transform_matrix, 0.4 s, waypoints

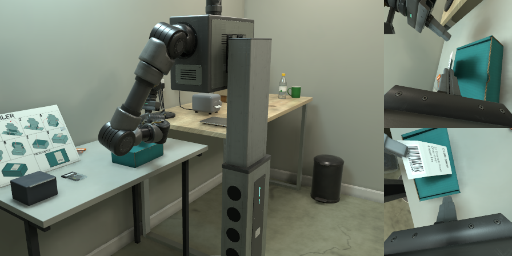R 501 -81 152, -1 26 -97, 100 6 0, 0. L 426 39 159, 82 -44 -37, -42 -2 -91, 0. Base. Camera -691 1194 568, 56 -79 -25, -82 -58 0
right matrix: -0.056 0.998 -0.014 0.501 0.964 0.058 0.260 -0.081 0.260 0.001 -0.966 0.152; gripper: 0.000
left matrix: -0.391 -0.420 0.819 0.426 -0.898 -0.019 -0.439 0.039 0.200 -0.907 -0.370 0.159; gripper: 0.000
base: 0.000 0.000 0.000

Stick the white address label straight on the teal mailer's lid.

right matrix: -0.049 0.999 -0.011 0.500 0.964 0.050 0.260 -0.080 0.260 0.002 -0.966 0.152
left matrix: -0.390 -0.421 0.819 0.427 -0.899 -0.020 -0.438 0.029 0.201 -0.907 -0.371 0.157
base: 0.000 0.000 0.001
